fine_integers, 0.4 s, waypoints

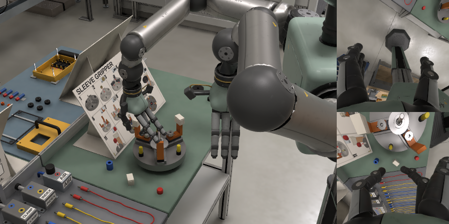R 578 -184 191, 0 0 -100, -88 48 0, 34, tips 0 -26 145, 23 101 131, 0 25 147, -23 102 130. L 311 130 439, 0 0 -100, 0 -100 0, 126, tips 0 76 145, 23 -74 147, 0 -74 147, -23 -74 147. Base. Camera 386 990 1119, 5 -81 -59, -100 -6 -1
57777,-18434,19139,16023,-26966,-1,3385,0,-2634,14466,2303,10067,13094,0,2521,14680,-2303,10229,12952,31106,12994,43929,31409,14,-32,12610,0,7575,14486,2303,-7408,14653,0,-7408,14653,-2303,-7408,14653,0,0,0

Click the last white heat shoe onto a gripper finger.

58302,-16597,16200,5847,-30798,-6,3423,0,-2658,14462,2303,10361,12801,0,2540,14674,-2303,10147,13008,31091,13025,43920,31401,12,-36,12610,0,7575,14485,2303,-7410,14652,0,-7410,14652,-2303,-7409,14652,-6,-20,-2
